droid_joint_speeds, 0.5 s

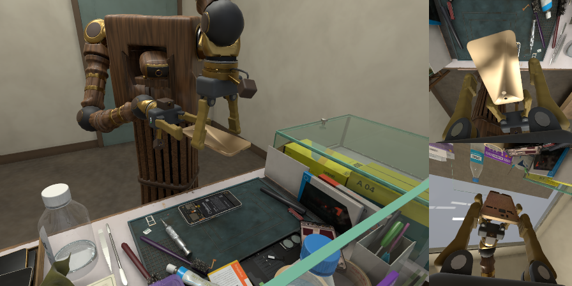R joints 32 -2 115 100 -3 28 30, 411 252 195, 50 87 -1, -87 50 0, 73. L joints 142 -12 -26 105 35 -47 21, 453 323 205, 0 0 -100, 87 -49 0, 100. Torso joints 360. Camera 896 417 397, -88 -20 -42, -24 97 4

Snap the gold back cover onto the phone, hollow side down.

[0.00, 0.00, 0.00, 0.00, 0.00, 0.00, 0.00, 0.36, 0.00, 0.00, 0.00, 0.00, 0.00, 0.00, 0.00, 0.18, 0.000]
